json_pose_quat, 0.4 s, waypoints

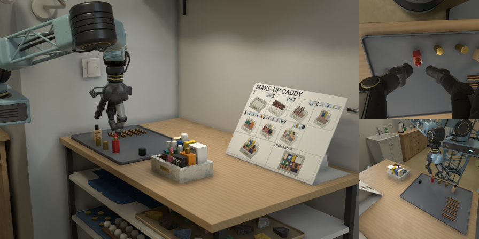R 510 -14 109, -1 7 -100, 0 100 7, 24, tips 0 -24 176, 30 123 159, 0 23 178, -30 123 159. Camera -156 -1680 544, 48 85 -22, 87 -50 -1
{"arm": {"position": [0.510, -0.014, 0.109], "rotation": [0.004, 0.000, -0.999, -0.034], "gripper": 0.024, "thumb": [0.000, -0.024, 0.176], "index": [0.030, 0.123, 0.159], "middle": [0.000, 0.023, 0.178], "ring": [-0.030, 0.123, 0.159]}}

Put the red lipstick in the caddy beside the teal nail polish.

{"arm": {"position": [0.509, -0.015, 0.072], "rotation": [0.004, 0.015, -0.999, -0.034], "index": [0.030, 0.125, 0.156], "ring": [-0.030, 0.126, 0.157]}}
